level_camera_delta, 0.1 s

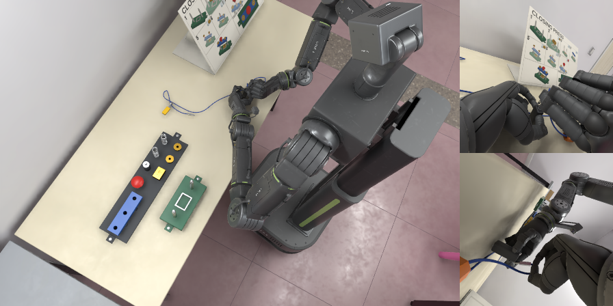R 155 1211 708, -93 14 33, -34 -9 -93, 0, tips 15 33 91, 16 43 92, 6 37 53, -9 36 47, -18 35 43. L 162 1260 715, 55 39 74, 79 4 -61, 7, tips 15 -25 90, 16 -51 92, 5 -38 52, -9 -36 47, -18 -36 43. Base. Camera 1292, 7 94 35, 100 -8 0

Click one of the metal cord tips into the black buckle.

R500499500t501509495i502491494r499499500l500500500 L500500500500500500493t500493497i501508496m500500500r500501501l500500500 B500500500
